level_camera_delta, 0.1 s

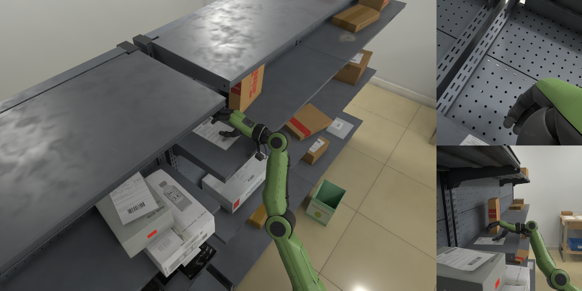R -2 705 712, -72 60 36, -48 -80 36, 35, tips 14 24 124, 21 74 125, 4 74 125, -12 75 122. Camera 819, 0 75 66, 100 0 0

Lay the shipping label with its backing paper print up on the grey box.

R500503472497493493515t499486501i500500500m500500500r500500500
